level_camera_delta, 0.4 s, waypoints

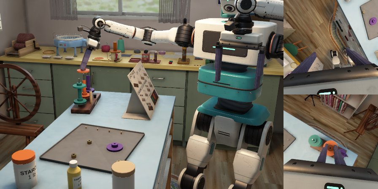R -322 444 1775, -36 93 -8, -23 0 97, 25. L 330 318 1093, 0 100 0, -81 0 59, 128. Base. Camera 1419, 0 32 95, 100 -1 0

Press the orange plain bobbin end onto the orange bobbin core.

R500516502500500500475 L499500500 B500500500
